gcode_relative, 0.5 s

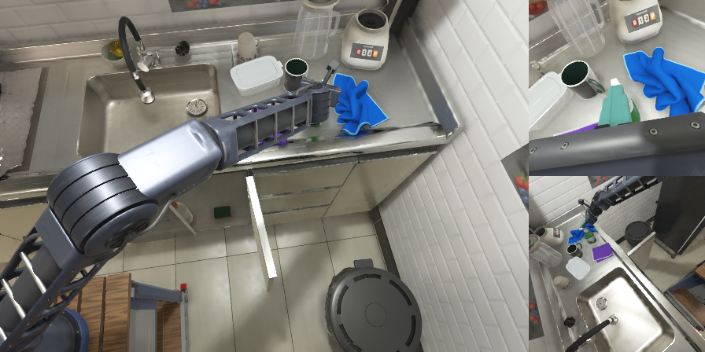R 742 -938 1067, 72 -38 -58, -46 -89 1, 0. Camera 147 -672 1788, 41 -6 -91, -14 -99 0

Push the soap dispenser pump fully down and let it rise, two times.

G91 G1 X-0.2 Y0.9 Z-13.1
